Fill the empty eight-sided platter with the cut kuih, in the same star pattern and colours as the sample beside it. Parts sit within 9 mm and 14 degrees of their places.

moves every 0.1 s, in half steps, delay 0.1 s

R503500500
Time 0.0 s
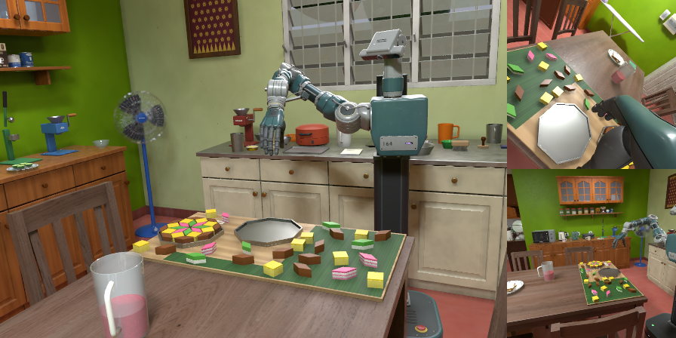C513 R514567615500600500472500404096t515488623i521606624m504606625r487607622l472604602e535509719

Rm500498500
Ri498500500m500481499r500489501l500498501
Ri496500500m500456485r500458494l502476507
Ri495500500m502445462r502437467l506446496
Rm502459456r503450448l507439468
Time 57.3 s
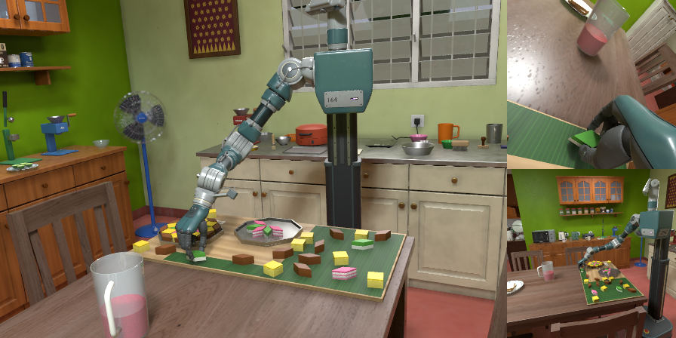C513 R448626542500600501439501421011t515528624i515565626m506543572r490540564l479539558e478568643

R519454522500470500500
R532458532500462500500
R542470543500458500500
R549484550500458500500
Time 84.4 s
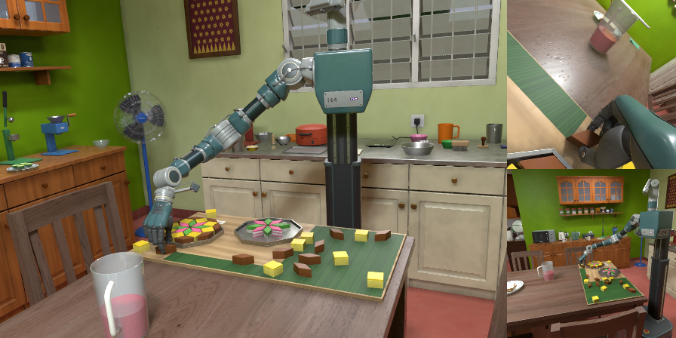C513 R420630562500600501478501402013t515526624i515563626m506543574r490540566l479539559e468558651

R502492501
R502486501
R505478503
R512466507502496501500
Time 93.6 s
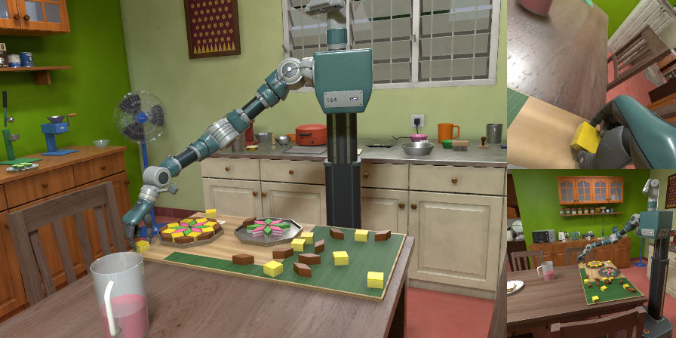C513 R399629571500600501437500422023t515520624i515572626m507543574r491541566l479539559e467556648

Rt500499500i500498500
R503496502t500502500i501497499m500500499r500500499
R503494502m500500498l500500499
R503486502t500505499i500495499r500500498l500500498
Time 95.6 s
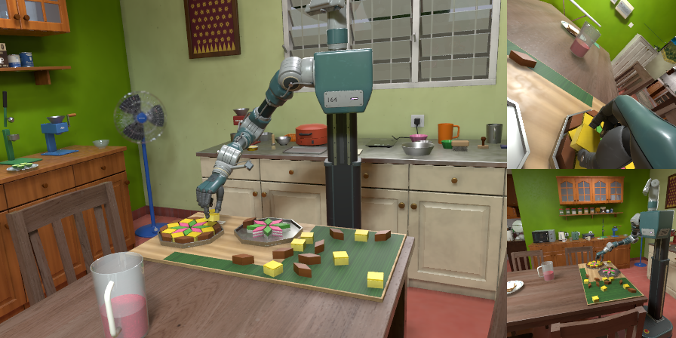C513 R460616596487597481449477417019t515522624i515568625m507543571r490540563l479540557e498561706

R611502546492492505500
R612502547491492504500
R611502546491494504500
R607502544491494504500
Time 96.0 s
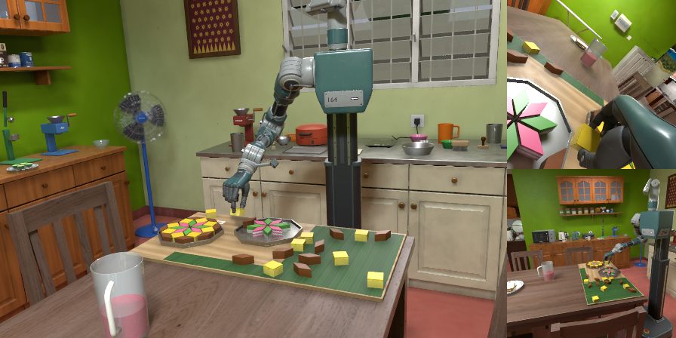C513 R483616605486596474454470416019t515522624i515568625m507543571r490540563l479540557e521560717

R599502538492494505500
R577506532492494505500
R553510521492494505500
R527510510493496503500
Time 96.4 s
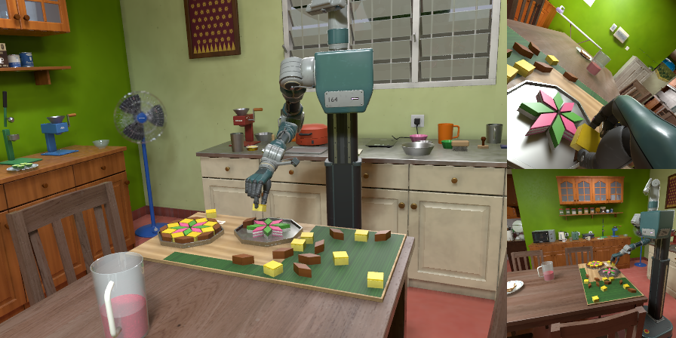C513 R498617611484594469458465417019t515522624i515568625m507543571r490540563l479540557e538556721

R511506502
hold
hold
hold
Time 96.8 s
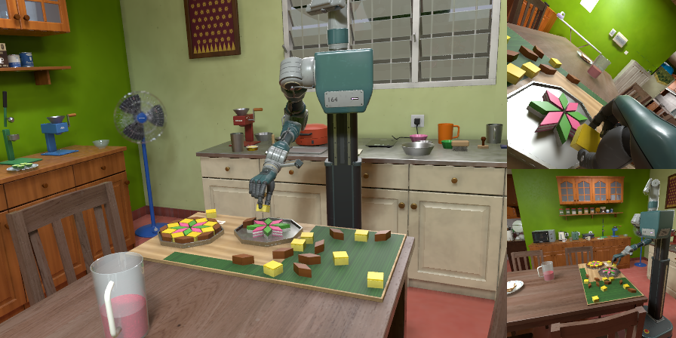C513 R500618612483593466459462417019t515522624i515568625m507543571r490540563l479540557e542554722

hold
hold
R500502496
R499502494
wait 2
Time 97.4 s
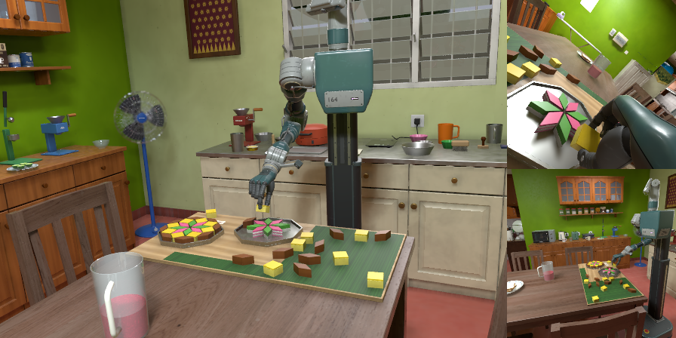C513 R499618612483593466459462417019t515522624i515568625m507543571r490540563l479540557e542555722

hold
R500508493
R497516489
R495526485
R493532484
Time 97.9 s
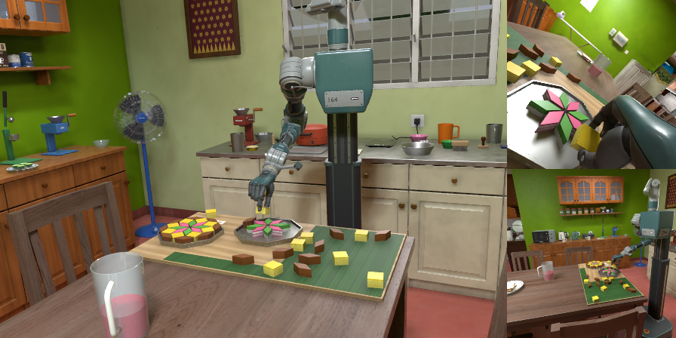C513 R499621610483593466459462417019t515522624i515568625m507543571r490540563l479540557e541557720

R494532487
R497526489
R499514494
hold
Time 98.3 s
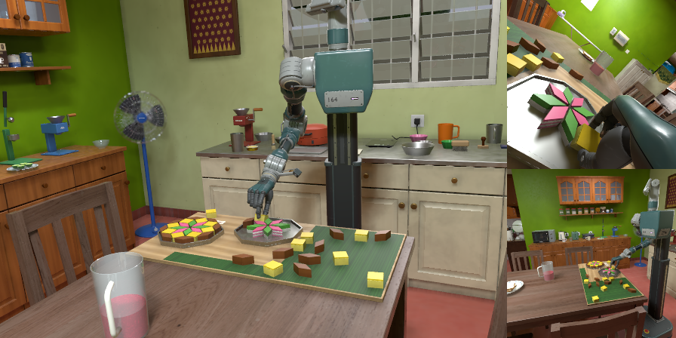C513 R498626608483593466459462417019t515522624i515568625m507543571r490540563l479540557e541561717

R501500498
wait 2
R501502498t500501500i500499500
R501504498t499500500i500499500
Rt500499500i500501500
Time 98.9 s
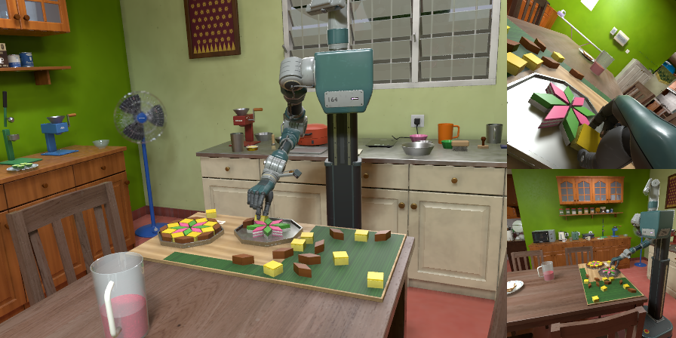C513 R498626608483593466459463417020t515521624i515568626m507543571r490540563l479540557e541561717

Rt500498500i500502500
Rt500498500i500503500
Rt500497500i500503500
Ri500506500m500500501r500500501l500500501
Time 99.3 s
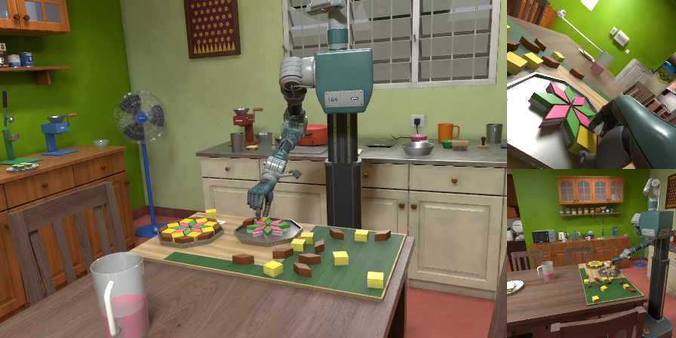C513 R498627608483593466459462417024t514519624i515571626m507543571r490540563l479540557e541561717

Rt500499500m500500502r500500502
Rl500500502
R501492498t500497500i500504500m500500502r500500502
R502474497t500493500i500507500
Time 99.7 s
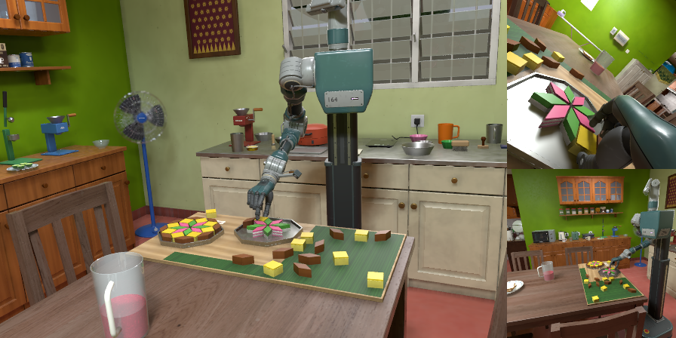C513 R498626608483593466459463417028t514517624i515577626m507543573r490540565l478539559e541561717

R498466499503504499500
R492474505505512496500
R479486515508522495500
R465494523510530495500
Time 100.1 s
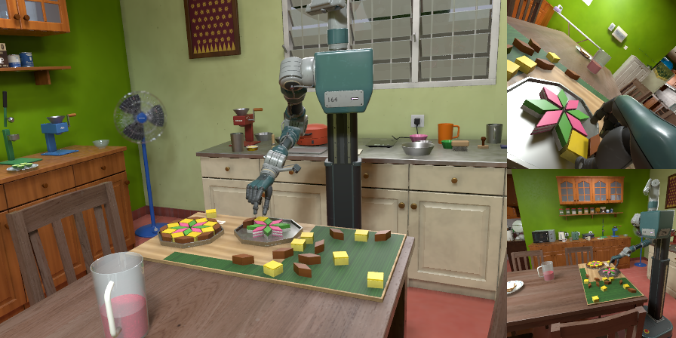C513 R497621609483594469454465418037t514511624i515583626m507543574r490540566l478539559e541560718

R448498534511536493500
R434500541513538491500
R424500549511538490500e494510491
R422498550511536490500
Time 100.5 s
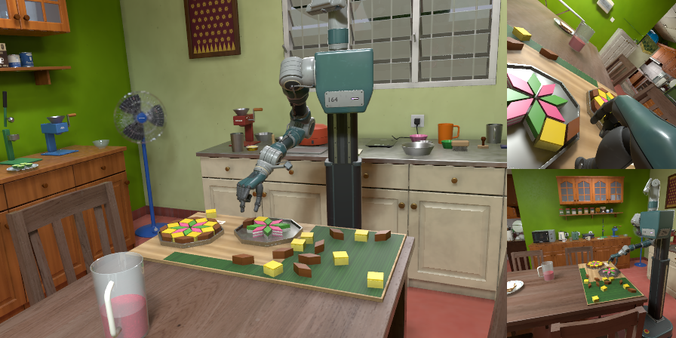C513 R485621617483597481434474430037t514511624i515583626m507543574r490540566l478539559e547562715

R420498552511536490500
R422500553509538489500
R422500553509538489500
R422500553507536488500e448508496
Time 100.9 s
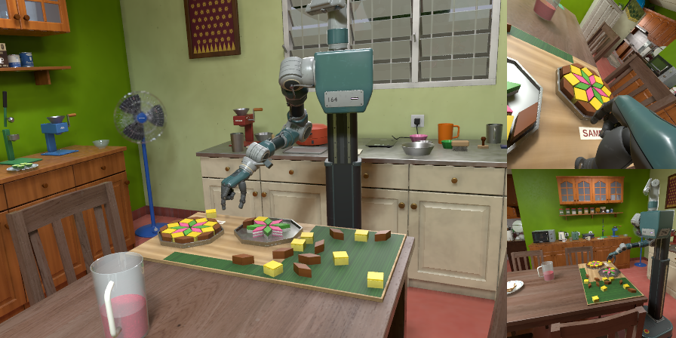C513 R467621629487599492415485450037t514511624i515583626m507543574r490540566l478539559e542565713

R422502550507536488500e431500504
R424508549506536487500e427496504
R437512541506538487500e446510488
R454514528506538487500e467522474
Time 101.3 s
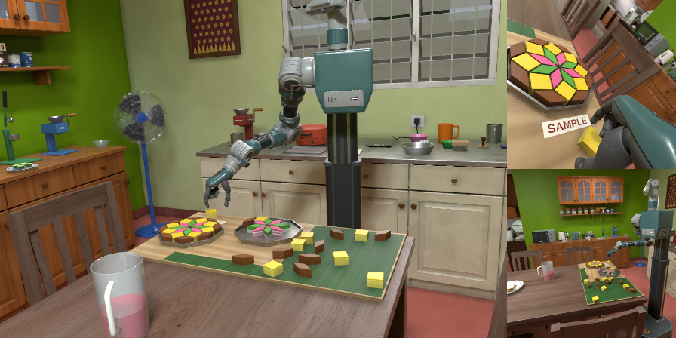C513 R452623640496600498404495473037t514511624i515583626m507543574r490540566l478539559e530566713

R474512515505530489500
R490506505
R499502502501504498500
hold
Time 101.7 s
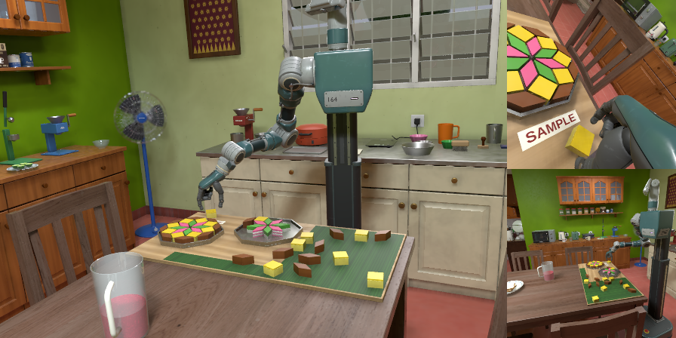C513 R449624642501600501401501486037t514511624i515583626m507543574r490540566l478539559e527569709

hold
R501514498500498500500t500504500i500498500
R499526497499496502500t500506500i500496500
R501530498i500496500
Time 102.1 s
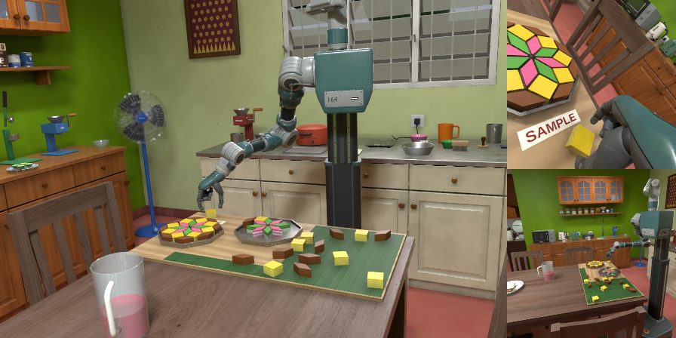C513 R449627642501600500401501485033t514514624i515581626m507543574r490540566l478539559e528569709

R501524498t500504500i500495500
R501514498t500503500i500495500
Rt500503500i500494500
Rt500503500i500494500
